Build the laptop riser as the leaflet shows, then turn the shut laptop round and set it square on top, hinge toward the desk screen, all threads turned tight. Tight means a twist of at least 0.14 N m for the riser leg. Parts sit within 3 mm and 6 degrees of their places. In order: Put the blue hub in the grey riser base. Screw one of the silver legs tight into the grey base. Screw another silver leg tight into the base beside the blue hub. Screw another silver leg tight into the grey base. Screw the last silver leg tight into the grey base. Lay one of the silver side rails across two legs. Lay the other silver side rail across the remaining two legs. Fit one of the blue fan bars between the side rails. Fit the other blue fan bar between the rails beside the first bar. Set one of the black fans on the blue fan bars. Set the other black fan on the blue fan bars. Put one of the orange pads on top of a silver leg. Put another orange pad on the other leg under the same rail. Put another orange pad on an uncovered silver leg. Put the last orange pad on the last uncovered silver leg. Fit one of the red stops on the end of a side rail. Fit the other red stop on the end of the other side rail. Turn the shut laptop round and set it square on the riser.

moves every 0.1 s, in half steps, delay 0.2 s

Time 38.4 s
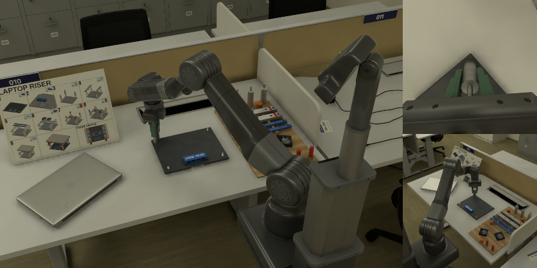C538 R445796628500600500537500593025e492688565

R502498499500420500500
R502498499500404500500
R502498499500400500500
R502498499500398500500
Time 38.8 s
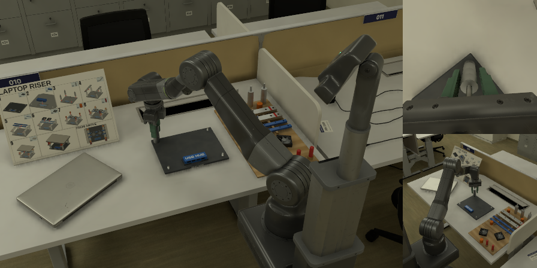C538 R445796628500600500517500599034e492688565

R501498497500400500500
R501498497501400502500
R502498499501400502500
R504498499500400500500
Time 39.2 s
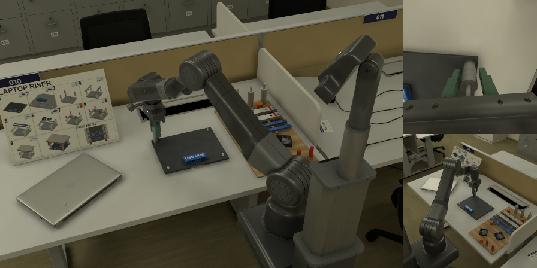C538 R445796628500600500446500584034e492688565

R504498499500400500500
R502498499500400500500
R502498499500400500500
R502498499500400500500
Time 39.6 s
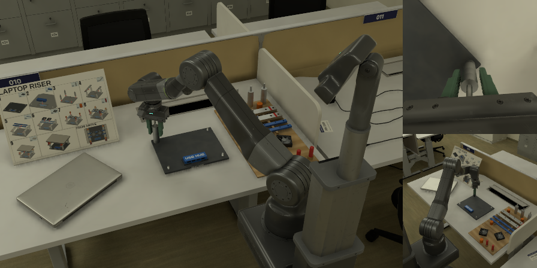C538 R445796628500600500406500534034e492688565

R502498499500406500484
R502498499500438500500
R502498499500472500500
hold
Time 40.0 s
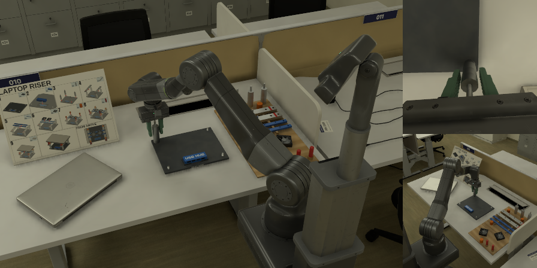C538 R445796628500600500408500461034e492688565

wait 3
R503498497500500500492
hold
hold
R502498499500538500500
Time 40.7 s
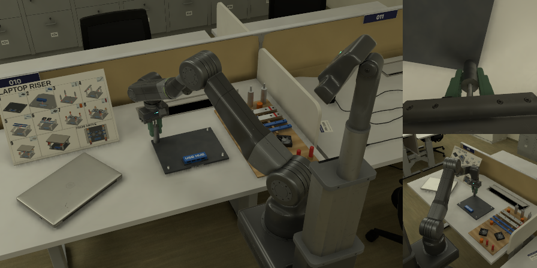C538 R445796628500600500418500443025e492688565

R502498499500576500500
R501498497500592500500
R501498497500592500500
R501498497500592500500
